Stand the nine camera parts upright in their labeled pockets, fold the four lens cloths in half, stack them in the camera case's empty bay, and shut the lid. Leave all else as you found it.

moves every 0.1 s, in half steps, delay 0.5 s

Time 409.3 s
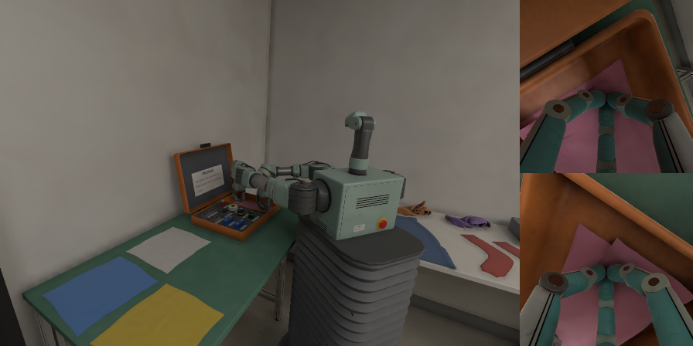C516 R514650578502598519453518414003t500490646i508505647m492505646e581585553 L476650604504597525547476585004t500510647i509495647m492495646e488584520

R504498498 L504498496
R504500498i500500501
R506500500 L506500497
R507500501 L507498498
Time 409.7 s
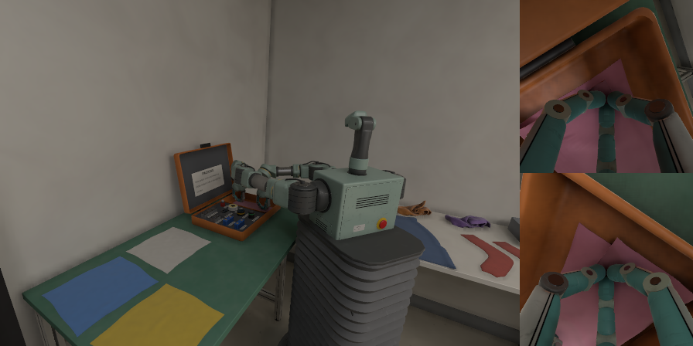C516 R513650578502598519453518414003t500490646i508505646m492505646e582585553 L476650604504597525547476585004t500510647i509495647m492496646e487583519

R509500505i501501501 L507498501
R509500508i502501501 L509498503m499499501
R509500508 L509498503
R509500508i503501501 L507498501
Lm499499501
hold
Ri504501502 L506498497i500500499
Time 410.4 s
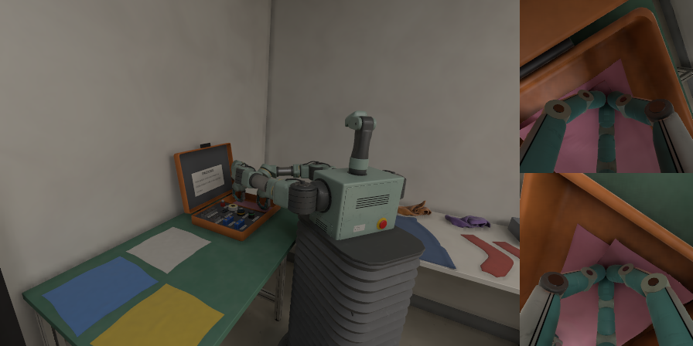C516 R514650578502598519453518414003t500490646i507504646m492505646e582585553 L476650604504597525547476585004t500510647i509495647m492496646e488584520

hold
Lm498499501
Ri504502502
R506498500 Li500500501
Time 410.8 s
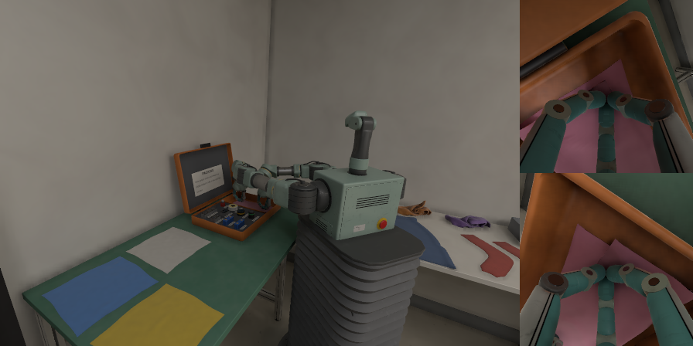C516 R515650580502598519453517414003t500490646i507505646m492505646e582585554 L477650605504597525547476585003t500510647i509495647m492495646e490584521

R504496498
R504494498i505502502
R506496500 Lm497498501
R506496503
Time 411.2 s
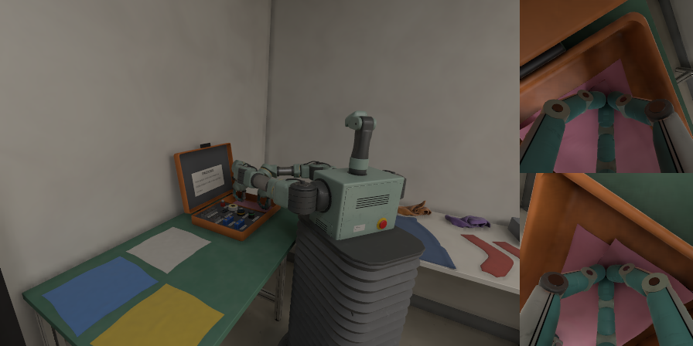C516 R515650580502598519453517414003t500490646i508505646m492505646e582585554 L477650605504597525547476585003t500510647i509495646m492495646e490584521

R507496504 Lm497498502
R507498507
R507498507i501500501 Li501499500
R509498505 Lm497499502
Ri500500501 Li501500500
Lm496498502
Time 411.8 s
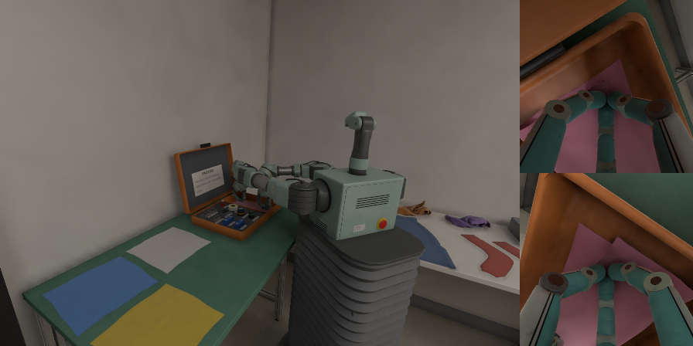C516 R515650580502598519453517414005t500490646i510506647m492505646e582585554 L477650605504597525547476585003t500510647i508495647m492495646e490584521

hold
hold
R503498500i500499500
R503498503
